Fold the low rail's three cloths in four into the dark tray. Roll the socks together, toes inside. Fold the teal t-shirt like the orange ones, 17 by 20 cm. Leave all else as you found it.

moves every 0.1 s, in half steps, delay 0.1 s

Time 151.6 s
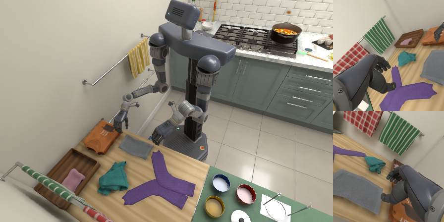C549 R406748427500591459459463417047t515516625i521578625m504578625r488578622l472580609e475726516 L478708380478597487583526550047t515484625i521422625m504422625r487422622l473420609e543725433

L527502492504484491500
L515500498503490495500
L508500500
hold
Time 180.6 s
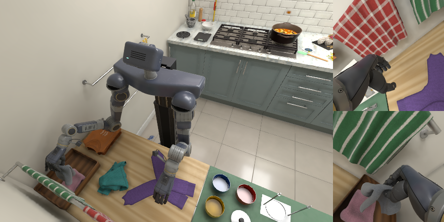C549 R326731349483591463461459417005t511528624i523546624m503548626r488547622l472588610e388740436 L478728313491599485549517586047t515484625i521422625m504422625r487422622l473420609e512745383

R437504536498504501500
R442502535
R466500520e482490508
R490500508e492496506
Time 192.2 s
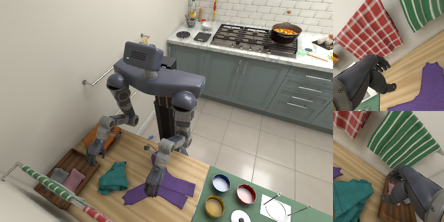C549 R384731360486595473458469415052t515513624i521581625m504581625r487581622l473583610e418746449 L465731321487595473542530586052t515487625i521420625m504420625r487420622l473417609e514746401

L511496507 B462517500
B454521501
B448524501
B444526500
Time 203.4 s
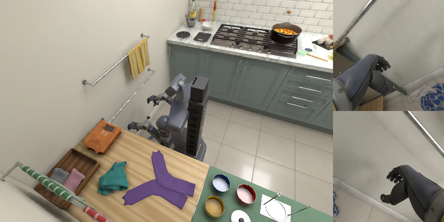C549 R437835573472595513413469540052t515513624i521581625m504581625r487581622l473583610e526849542 L400835490472595513586531461052t515487625i521420625m504420625r487420622l473417609e482849444

R500552498e508540485 L500552500e513540497
R500546498e506540491 L502548500e509540498
R502538500e500540500 L502540500e500540500
R502538500e500540502 L500536500e498540501
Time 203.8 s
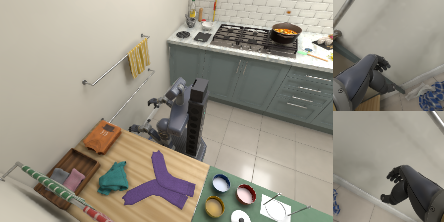C549 R437845572472595513413469540052t515513624i521581625m504581625r487581622l473583610e527858540 L400845490472595513586531461052t515487625i521420625m504420625r487420622l473417609e484858444

R500540500e500540500 L500538498e500540500
R500540498e500540500 L500540498e502540500
R500540498e500540500 L502540500e500540500
R502540500e500540500 L500540500e500540500
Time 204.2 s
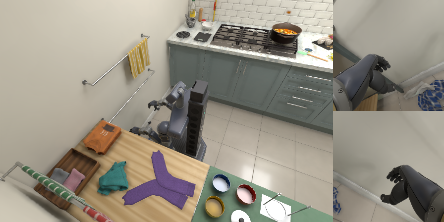C549 R437855572472595513413469540052t515513624i521581625m504581625r487581622l473583610e527867540 L400854490472595513586531461052t515487625i521420625m504420625r487420622l473417609e484867444

R502538500e500540500 L502538500e500540500
R500536500e498540501 L502536499e498540500
R500538500e500540502 L500538498e498540500
R500540500e500540500 L500540500e500540500
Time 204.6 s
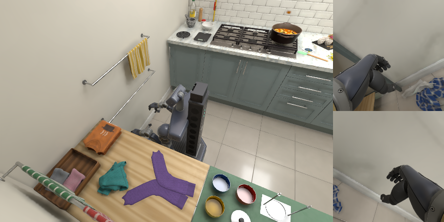C549 R437863573472595513414469540052t515513624i521581625m504581625r487581622l473583610e527876540 L400863490472595513587531461052t515487625i521420625m504420625r487420622l473417609e484875444

R502538499e500540502 L500538500e498540501
R502534499e497540503 L500536500e496540501
R500528500e493540511 L500530500e489540501
R500520500e490532514 L502518500e487532503
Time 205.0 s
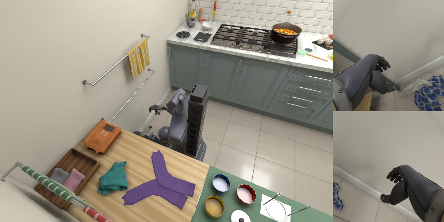C549 R437872572472595513413469540052t515513624i521581625m504581625r487581622l473583610e527885540 L400872490472595513587531461052t515487625i521420625m504420625r487420622l473417609e484884444

hold
hold
L500500498
hold
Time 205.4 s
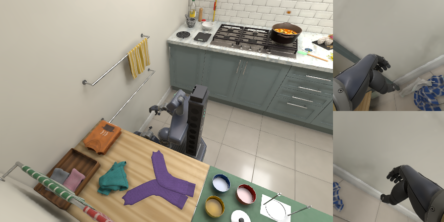C549 R437873572472595513413469540052t515513624i521581625m504581625r487581622l473583610e526889542 L400873490471595513586531461052t515487625i521420625m504420625r487420622l473417609e482889444

hold
R486528484t500504500i500496500m500496500r500495500l500497500
R469554467499498498500t500505500i500495500m500495500l500492500
R462562462499498496500t500505500i500495500m500495500r500495500l500497500
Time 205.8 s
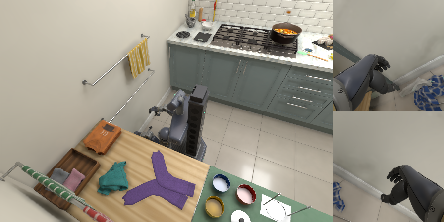C549 R435878570473595512413470540048t515515625i521578625m504578625r487578622l473581610e527888540 L400873490472595513586531461052t515487625i521420625m504420625r487420622l473417609e482888444

R464560464499498496500t500504500i500495500m500495500r500496500l500497500
R464560464499498498500i500499500m500499500l500497500
R464560464499498498500t500509498i500496499m500497499
R464562464499498498500t500503500i500499500m500499500
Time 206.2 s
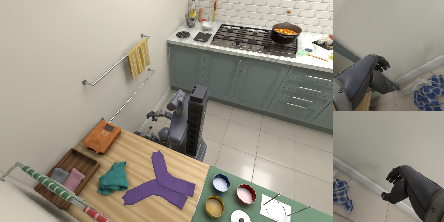C549 R427892562476596511412473538039t515520624i521574625m504574625r487574622l473576610e529888539 L400873490472595513587531461052t515487625i521420625m504420625r487420622l473417609e482888444

R464562464499498498500t500509498i500495499m500496499
R466560464499498498500t500497501i500500501m500500501
R464560464499498498500
R464560464499498498500
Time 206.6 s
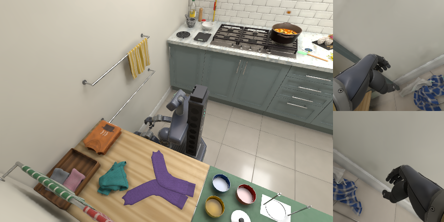C549 R419906554478597510410476537032t515525624i521571625m504572625r487573622l473575610e528888541 L400873490472595513586531461052t515487625i521420625m504420625r487420622l473417609e482889444

R464560464497498497500m500501500
R464560464497500497500
R464560464499498498500
R466560464499498498500
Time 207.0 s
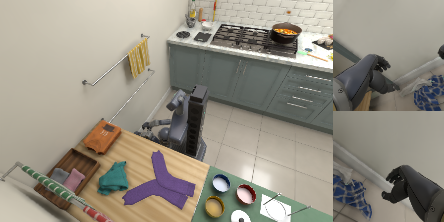C549 R410920545481598508409479537036t515522625i521572626m504573626r487573622l473575610e521888548 L400873490472595513587531461052t515487625i521420625m504420625r487420622l473417609e482889444

R464560464499498498500
R464560464499498496500
R466558464
R471552470499500498500e449486516
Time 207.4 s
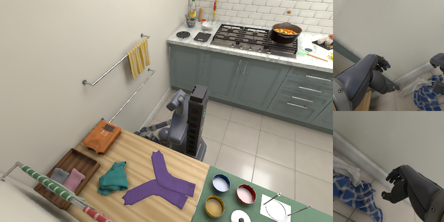C549 R402933537484598507408482536036t515522625i521572626m504573626r487573622l473575610e510887553 L400873490472595513587531461052t515487625i521420625m504420625r487420622l473417609e482889444

R475546477e454486511
R478542482498500500500
R478542480499498498500
R478542480499500498500
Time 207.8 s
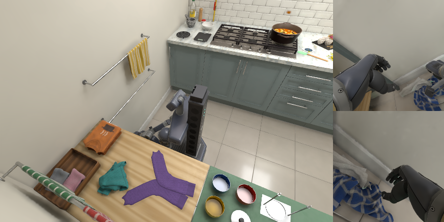C549 R397944532485599506408484536036t515522625i521572626m504573626r487573622l473575610e499884555 L400873490472595513587531461052t515487625i521420625m504420625r487420622l473417609e482889444

R478544480
R478544480498500500500
R480538482499500498500
R488522489
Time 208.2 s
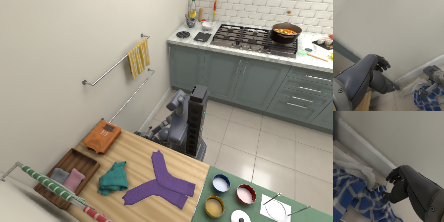C549 R392954527487599505408486536036t515522625i521572626m504573626r487573622l473575610e489880552 L400873490472595513587531461052t515487625i521420625m504420625r487420622l473417609e482889444

hold
hold
hold
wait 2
R498498501
